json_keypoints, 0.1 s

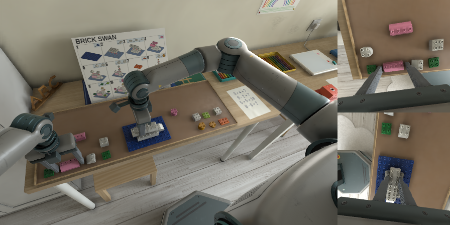R 542 127 59, 0 0 -100, 99 -14 0, 31. L 539 424 32, 0 0 -100, -12 -99 0, 78. Camera 167 268 713, 49 -36 -80, -50 -86 8
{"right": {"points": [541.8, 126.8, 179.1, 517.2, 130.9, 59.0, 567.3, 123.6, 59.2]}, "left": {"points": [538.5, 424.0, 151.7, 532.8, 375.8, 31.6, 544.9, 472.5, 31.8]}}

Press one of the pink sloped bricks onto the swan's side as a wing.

{"right": {"points": [541.9, 126.3, 171.8, 522.5, 129.2, 51.8, 561.6, 123.4, 51.8]}, "left": {"points": [539.7, 424.1, 150.4, 535.5, 388.7, 30.4, 544.3, 459.6, 30.5]}}
